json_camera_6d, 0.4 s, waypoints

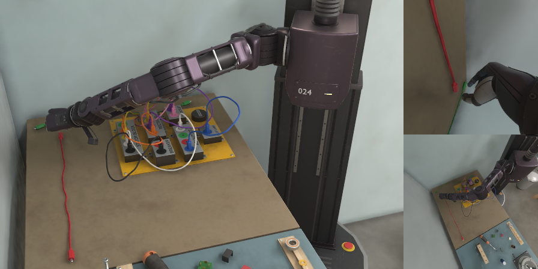R -423 -20 1489, -23 11 97, -96 11 -24, 9, tips 12 24 104, 13 55 105, 6 36 62, -8 34 55, -18 33 49. Base. Camera 829, -1 -84 -55
{"arm": {"position": [-0.423, -0.020, 1.489], "rotation": [0.133, 0.988, -0.079, -0.964, 0.110, -0.244], "gripper": 0.009, "thumb": [0.012, 0.024, 0.104], "index": [0.013, 0.055, 0.105], "middle": [0.006, 0.036, 0.062], "ring": [-0.008, 0.034, 0.055], "little": [-0.018, 0.033, 0.049]}, "base": [0.000, 0.000, 0.000]}

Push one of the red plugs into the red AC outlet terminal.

{"arm": {"position": [-0.422, 0.005, 1.506], "rotation": [0.149, 0.986, -0.075, -0.956, 0.125, -0.264], "gripper": 0.009, "thumb": [0.012, 0.024, 0.105], "index": [0.012, 0.055, 0.105], "middle": [0.006, 0.036, 0.061], "ring": [-0.008, 0.034, 0.055], "little": [-0.018, 0.033, 0.049]}, "base": [0.000, 0.000, 0.000]}
